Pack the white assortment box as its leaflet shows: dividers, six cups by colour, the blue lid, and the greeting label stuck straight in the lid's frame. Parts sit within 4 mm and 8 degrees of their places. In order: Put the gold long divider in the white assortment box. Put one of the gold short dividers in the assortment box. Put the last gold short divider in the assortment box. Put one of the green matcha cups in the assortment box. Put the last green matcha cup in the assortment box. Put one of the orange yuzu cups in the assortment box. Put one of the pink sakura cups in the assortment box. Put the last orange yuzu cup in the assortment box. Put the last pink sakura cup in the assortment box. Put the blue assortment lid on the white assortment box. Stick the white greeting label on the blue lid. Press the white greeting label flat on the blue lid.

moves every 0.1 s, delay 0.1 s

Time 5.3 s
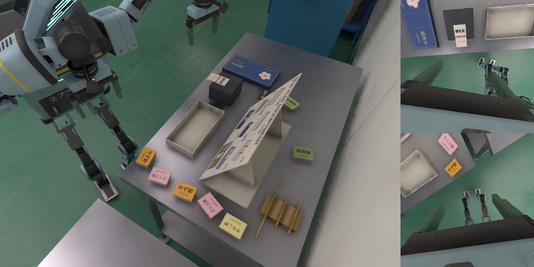C553 R427640381499600500425500434110e360602349 L503640471500600500425500434110e464599536

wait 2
L500501501
L500502503499499500500
L501503506499498501500
L501503507498497501500
L501505509498496502500
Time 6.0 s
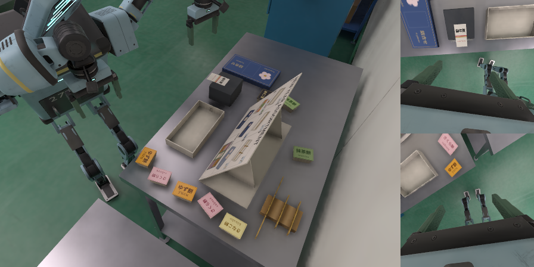C553 R427640381499600500425500434110e360602349 L503640472500600499426499433110e464601538

L501506510498496502500
L501508511497495502500
L500510511497495503500
L500512510497495504500
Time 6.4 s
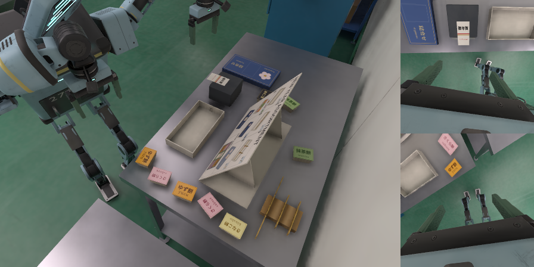C553 R427640381499600500425500434110e359602349 L504643476497600495431495428110e463605542

L499513509496495504500e502521512
L499515508496495504500e503525513
L498516506496495504500e504525511
L498517503496496505500e505525509
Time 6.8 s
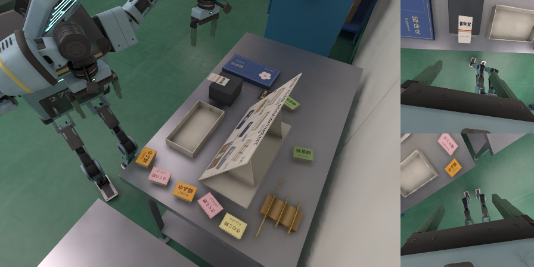C553 R427640381499600500425500434110e360602349 L503649481492599489437486424110e464614547

L497518500496497505500e507527506
L496519497497498505500e508527504
L495518493497498505500e510527501
L494517490497499505500e511528499
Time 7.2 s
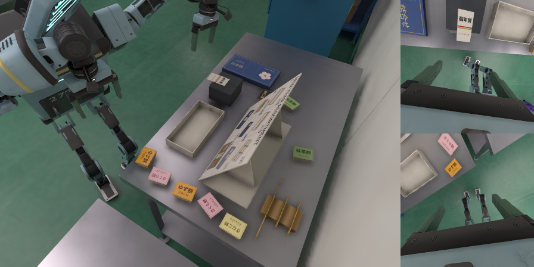C553 R427640381499600500425500434110e360602349 L502656481486597482442477422110e467625550

L494517486497501505500e513526495
L493515483498502504500e514524492
L492513480499502503500e515522489
L491511478500503503500e516520487
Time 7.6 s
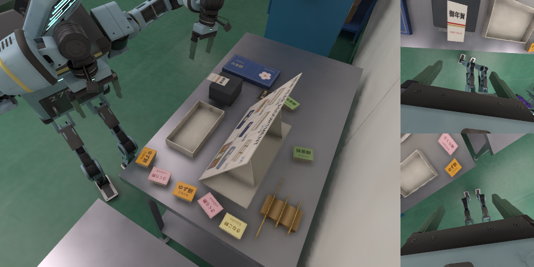C553 R427640381499600500425500434110e359602349 L500663476479595478444470423110e472636549

L491509477500504502500e517515484
L491506476500504501500e516512483
L490504476501504500500e516510480
L490502476502505498500e516507479
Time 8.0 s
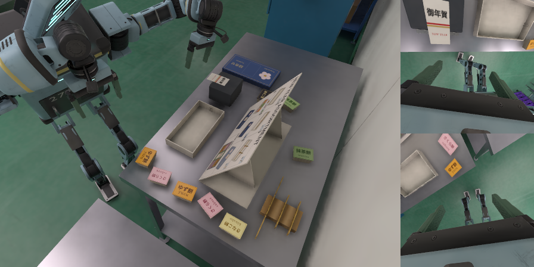C553 R427640381499600500425500434110e360602349 L496667466475595479441468426110e479643542

Re500498500 L490499477502505497500e515502478
Re500501500 L490498478503505497500e513498479
L490496479503505496500e514496478
Re500501500 L491495480504504495500e512492479
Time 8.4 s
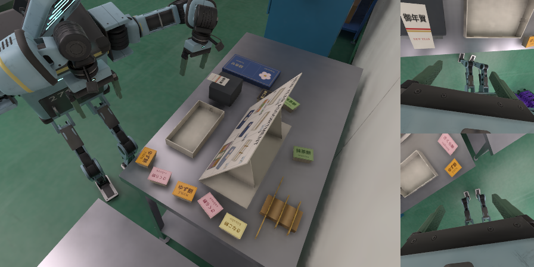C553 R427640381499600500425499434110e360602349 L492668456477596484435473429110e485645533

L492494483504503494500e509490480
L493494486503503494500e507490482
L493494488503503494500e506489483
L495494489503502494500e505488484
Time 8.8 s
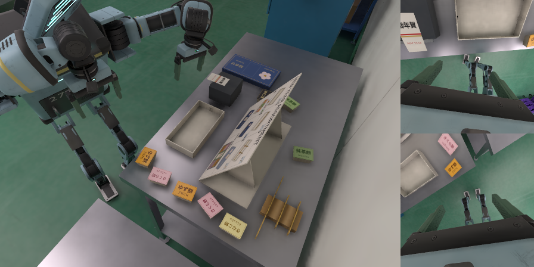C553 R427640381499600500425500434110e360602349 L488665449484598491429482432110e490641524

L496493490503502494500e504487486
L496493492503502495500e503487487
L496494494503501495500e502488489
L497496496503501495500e501489491
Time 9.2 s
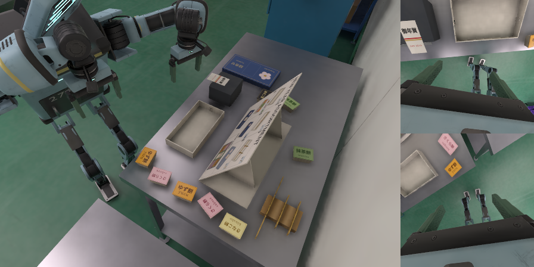C553 R427640381499600500425500434110e360602349 L486662445492600496426492433110e491636518

L498496497502501496500e500490494
L499496497501500497500e500492496
L499497498501500497500
hold
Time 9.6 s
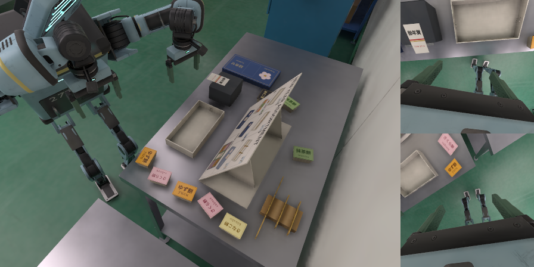C553 R427640381499600500425500434110e360602349 L485661443498600499425498434110e492632515

hold
hold
hold
B501499505
B504497514
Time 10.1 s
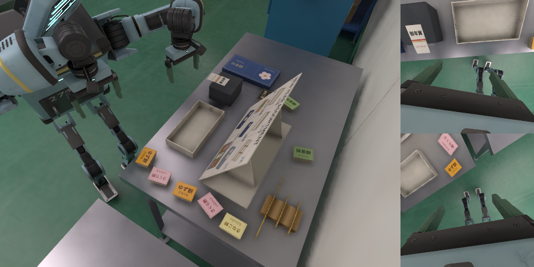C553 R427640381499600500425500434110e360602349 L485660443500600500425500434110e492631515

L500500499 B507494523
B509492532
B511490540
B513489549
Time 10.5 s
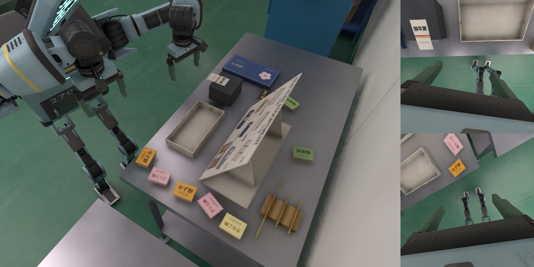C553 R432640382499600500429500429110e367602346 L486660448500600500429500429110e488631520

B516487556
B518486562
B520484567
B521483573
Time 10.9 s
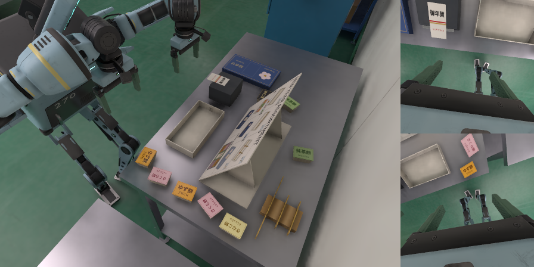C553 R444640388499600500441499419110e386602341 L487660461500600500442500419110e478631532

B522483577
B523482580
B523482582
B524481583
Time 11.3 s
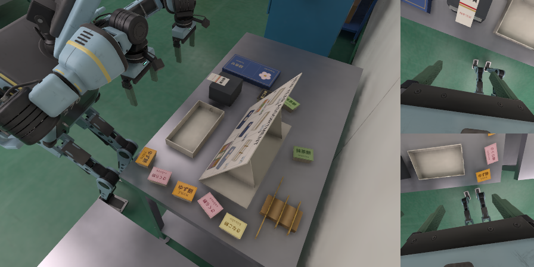C553 R460640398499600500461499408110e413602339 L485660479500600500461500408110e460631546

B524481582
B523482581
B522483579
L500500501 B522483576
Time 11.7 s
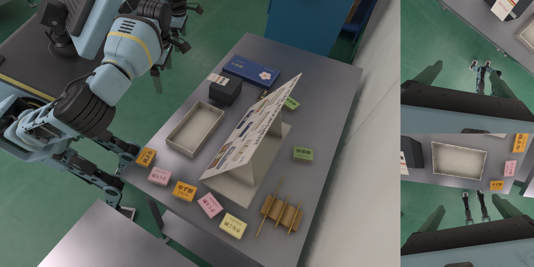C553 R474640412499600500485500401110e443602345 L478660497500600500485500401110e437631557

B521483572
B519484567
B517486561
B515488553
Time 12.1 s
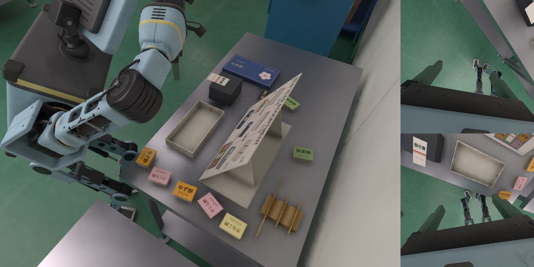C553 R483640428499600499507500400110e467602355 L469660511500600500507500400110e416631561

B513490546
B511491538
B508493530
B505495520
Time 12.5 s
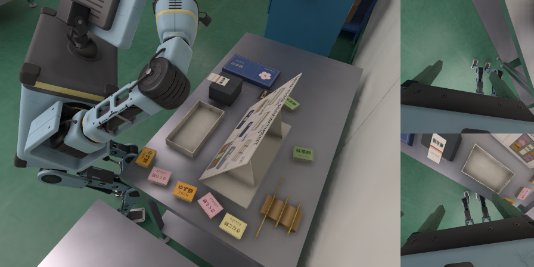C553 R487640439499600499521499402110e481602365 L461660520500600500521500402110e401631561

B503497511
hold
hold
hold
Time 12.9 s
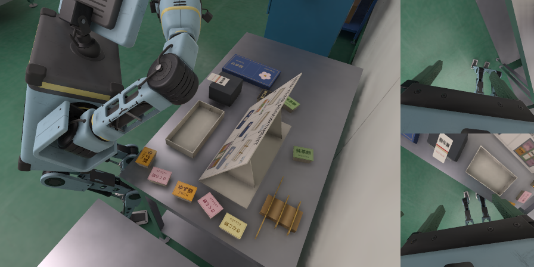C553 R487640442499600499525500403110e485602368 L458660522500600500525500403110e397631561

hold
R502500493500506500460
R505501483500513500460
R508502468500524500460
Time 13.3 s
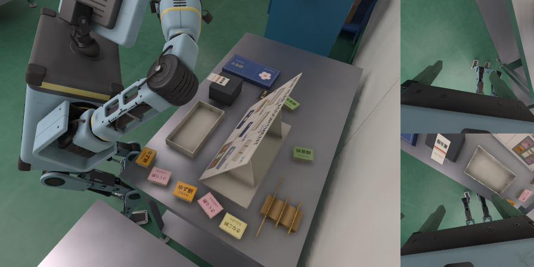C553 R488640440499600499519499402101e485602367 L458660522500600500525500403110e397631561

R511502456500533499460
R513503449500539499460e494495449
R513503447500542500463e490495448
R513503446500542500500e491503449
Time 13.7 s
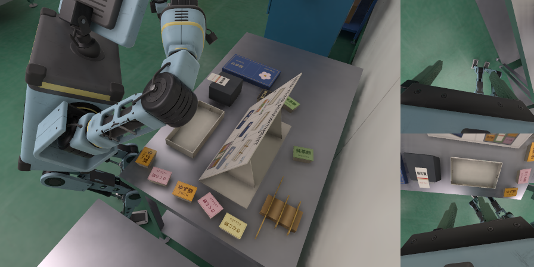C553 R493641421500600499469500405043e485601350 L458660522500600500525500403110e397631561

R514503446500542500500e493512452
R514503446500542499500
R514502446499543499500
R513502446499543500500e489516460
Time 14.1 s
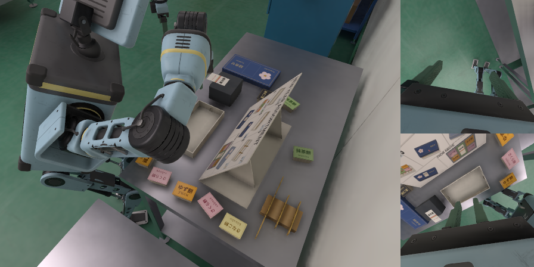C553 R498643398501600499419500441028e480604328 L459660522500600500525500403110e397631561

R513503446499542500500
R514504446499542500500
R514502446500542500500
R513502446500542500500e484520469
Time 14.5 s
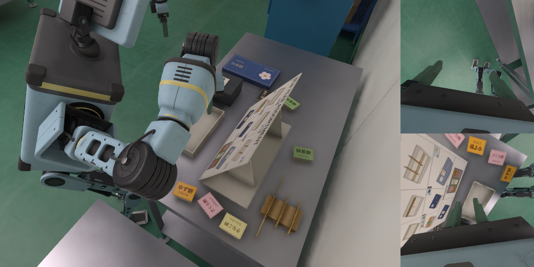C553 R504644375499600498400499500028e474611311 L459660522500600500525500403110e397631561

R513503446499542500500
R514503446499542500500
R514503446499542500500
R513503447499542500500
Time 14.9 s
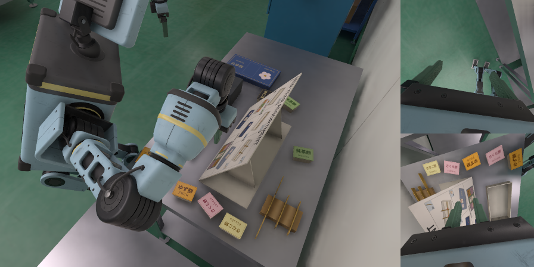C553 R509645352498600498419499559028e467619298 L458660522500600500525500403110e397631561

R513503447499542501500e484510484
R515504449500542501500e486505488
R517505453500542500500e489504491
R520509459499542500500
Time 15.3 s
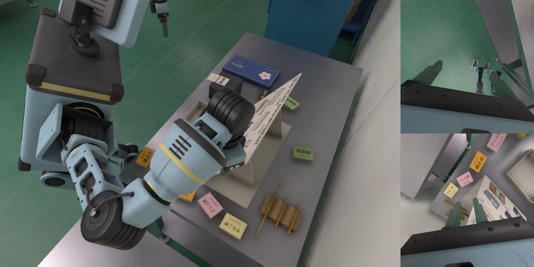C553 R515647329495600500470499595028e460624291 L458660522500600500525500403110e397631561

R524512466499542500500
R528516473500542500500e508507503
R531519479500542500500e514506507
R534521484500542500500e516503510
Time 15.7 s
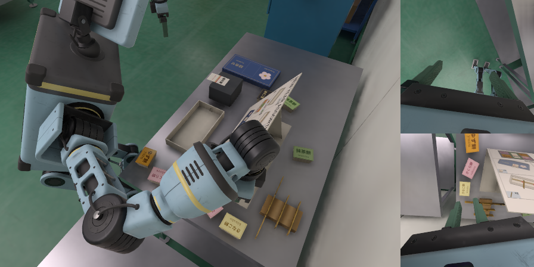C553 R525653315495600502532500595028e460626290 L458660522500600500525500403110e397631561

R536522487501542500500e518499513
R535523489501542500500
R534525491501542500500
R530528495500541500500
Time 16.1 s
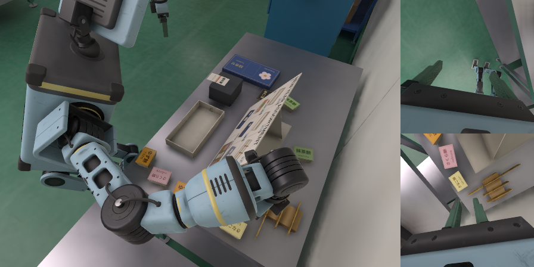C553 R540662309496600506582500558028e467627295 L458660522500600500525500403110e397631561

R525532500500542499500
R519535507501542499500
R514538512501542499500
R508541517501540499500e502510498
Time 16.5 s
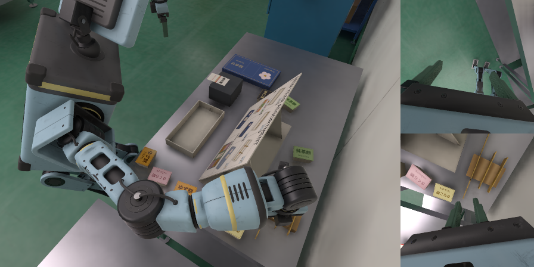C553 R549676309500600507600501499028e473631299 L458660522500600500525500403110e397631561

R503540518501537499500e499508496
R501530515501529499500
R500520510501519500500
R500510505501509500500
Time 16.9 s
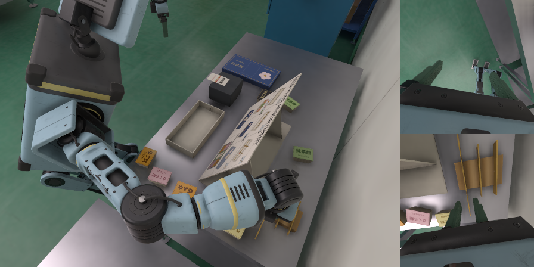C553 R551691316504600506588500452028e473635298 L458660522500600500525500403110e397631561

hold
hold
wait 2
R500504499
R501510498
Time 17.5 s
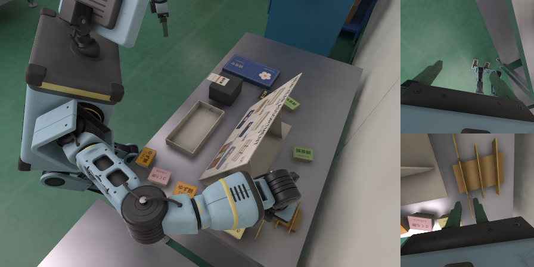C553 R550693317504600507586500448028e473635298 L458660522500600500525500403110e397631561

R501517497
R500520497
R500516497
R500511499
